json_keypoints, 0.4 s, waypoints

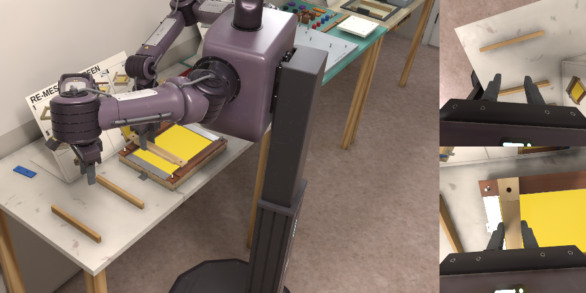R 367 -41 84, 0 -1 -100, -25 -97 1, 29. L 396 255 166, 0 0 -100, 82 -57 0, 42. Base. Camera -291 1163 1131, 25 -75 -61, -93 -37 7
{"right": {"points": [366.8, -40.8, 204.0, 372.7, -17.8, 83.9, 360.4, -65.2, 84.1]}, "left": {"points": [396.1, 254.3, 286.5, 421.5, 236.9, 166.4, 370.4, 272.2, 166.6]}, "base": [0.0, 0.0, 0.000]}

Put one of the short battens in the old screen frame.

{"right": {"points": [370.3, -26.9, 201.4, 372.9, -17.1, 81.4, 367.9, -36.5, 81.4]}, "left": {"points": [396.0, 253.7, 286.6, 421.4, 236.5, 166.5, 370.3, 271.8, 166.7]}, "base": [0.1, 0.0, 0.000]}
